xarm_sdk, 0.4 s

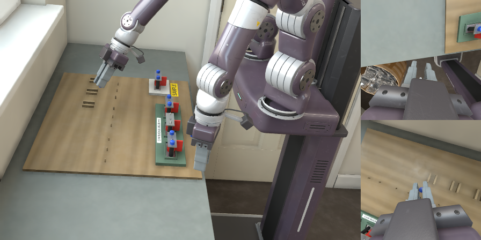R 590 -84 116, 44 24 -87, 49 -87 1, 13. L 291 366 146, 0 -1 -100, -34 -94 1, 24. Base. Camera 448 1184 759, -9 -85 -52, -99 5 11
right.set_servo_cartesian([590.0, -84.1, 116.1, 179.7, -30.0, 29.7])
right.set_gripper_position(116)
left.set_servo_cartesian([291.4, 366.4, 145.7, 179.7, -0.1, -19.7])
left.set_gripper_position(215)
base.move(0.0, 0.0, 0.0)

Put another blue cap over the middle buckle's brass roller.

right.set_servo_cartesian([488.8, -40.2, 115.6, 180.3, -29.9, 52.0])
right.set_gripper_position(0)
left.set_servo_cartesian([291.0, 366.4, 145.8, 179.8, -0.1, -19.7])
base.move(0.0, -0.1, 0.0)
